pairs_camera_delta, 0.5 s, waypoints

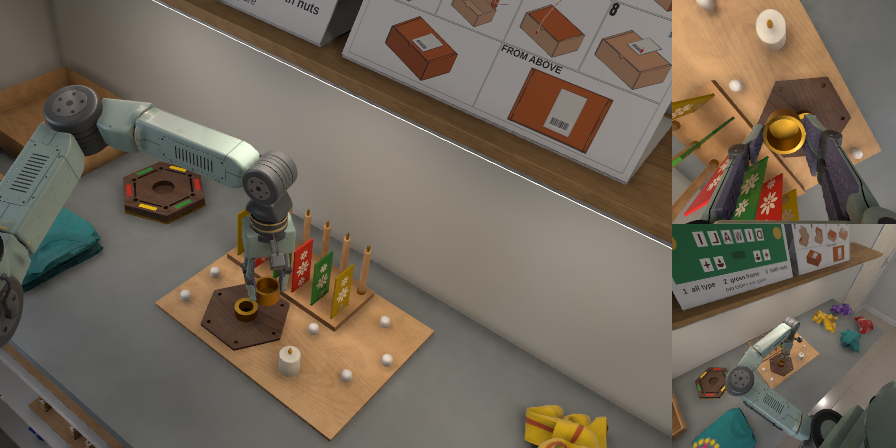R -126 109 1262, -8 75 66, -96 12 -26, 46. Base. Camera 1025, 9 -75 -66

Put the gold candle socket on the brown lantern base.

position x=-118 y=-75 z=+63 rotation rx=-0.3 ry=-0.4 rz=+0.4 grip=-13 | base forward=+0 left=+0 turn_left=+0.0
